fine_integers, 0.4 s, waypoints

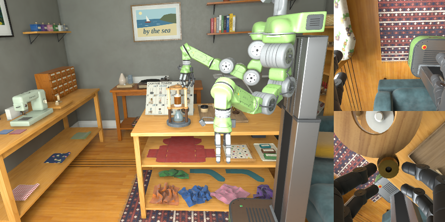R 516 -359 311, 0 0 -100, -64 -77 0, 34, tips 18 -25 146, 18 25 146, -18 25 146, -18 -25 146. L 326 475 218, 1 0 -100, 0 -100 0, 126, tips 18 74 147, 18 -74 147, -18 -74 147, -18 74 147. Base. Camera 394 1386 685, 15 -94 -31, -99 -14 -5
51562,-35893,31057,-29553,10652,-22,3420,1789,-2486,14647,1842,2534,14621,-1842,2479,14640,-1842,-2479,14599,32566,47509,21844,-31377,-10,-88,12610,1844,7400,14658,1842,-7408,14653,-1842,-7408,14653,-1842,7407,14654,0,0,0

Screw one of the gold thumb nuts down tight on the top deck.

51604,-35782,31110,-29588,10521,-31,841,1835,-1325,14529,1842,1226,14489,-1842,1187,14501,-1842,-1224,14457,32547,47502,21853,-31378,-9,-86,12610,1844,7400,14658,1842,-7408,14653,-1842,-7409,14653,-1842,7407,14654,2,0,0
